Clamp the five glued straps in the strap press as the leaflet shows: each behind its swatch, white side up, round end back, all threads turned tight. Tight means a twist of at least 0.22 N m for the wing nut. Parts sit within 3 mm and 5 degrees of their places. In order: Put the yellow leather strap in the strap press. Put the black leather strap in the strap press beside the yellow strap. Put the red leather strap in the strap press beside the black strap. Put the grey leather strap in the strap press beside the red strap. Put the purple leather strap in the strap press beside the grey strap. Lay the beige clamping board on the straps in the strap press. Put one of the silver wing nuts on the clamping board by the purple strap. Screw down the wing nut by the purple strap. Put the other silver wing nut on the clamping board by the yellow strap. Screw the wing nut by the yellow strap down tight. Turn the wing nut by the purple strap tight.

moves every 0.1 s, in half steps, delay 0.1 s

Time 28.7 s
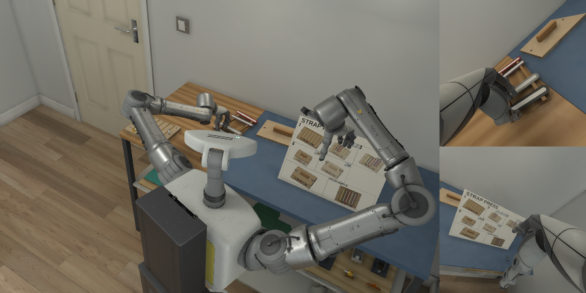C540 R601716496499600499578501563103t509490633i525612635m507613635r489613631e627690411 L514809641502600502433503426030t515472634i525426635m507426635r490456571e421734579

L500516498500500500500e507504505
hold
hold
Lt500498500i500501500m500502500
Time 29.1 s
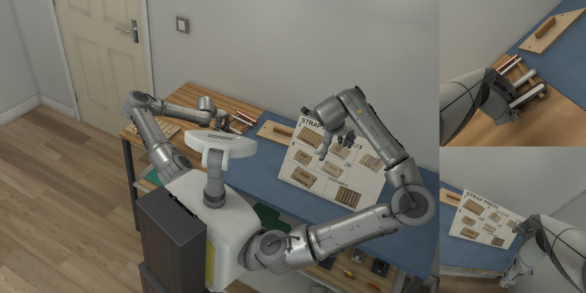C540 R601716496499600500578501563103t509490633i525612635m507613635r489613631e627690411 L514811641502600502433503426030t515472634i525426635m507426635r490456571e422734579

Lt501495500i500504500m500505500
Lt501495500i500504500m500505500
Lt501496500i500505500m500504500
Lt500498499i500500499m500501499
Li500499500r500500499
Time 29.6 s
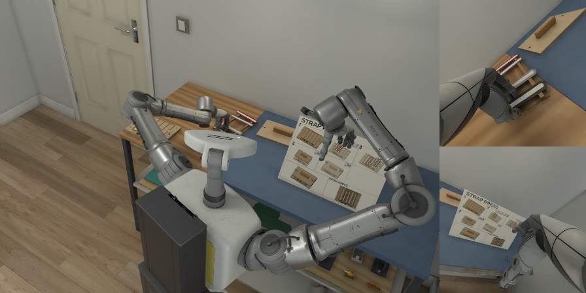C540 R601716496499600499578501563103t509490633i525612635m507613635r489613631e627690411 L514811641502600502433503426023t515469635i525430636m507430636r490456571e422734579

L499496496r500500498
L499488496
L500480498
L502474498
